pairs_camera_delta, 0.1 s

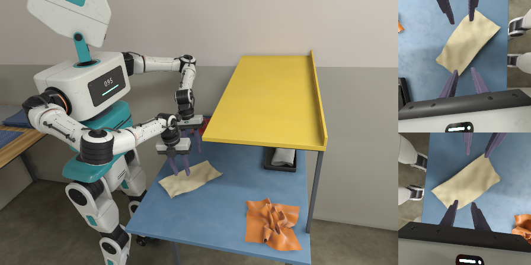R -71 165 1182, 19 79 58, 96 -3 -27, 40. L -25 84 1306, 16 91 38, -96 5 28, 40. Base. Camera 841, -9 -85 -52

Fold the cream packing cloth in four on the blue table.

R: position x=+11 y=+0 z=-1 rotation rx=+0.1 ry=-6.8 rz=-3.3 | L: position x=-8 y=+4 z=-5 rotation rx=-1.4 ry=-6.7 rz=-3.2 | base forward=+0 left=+0 turn_left=+0.0
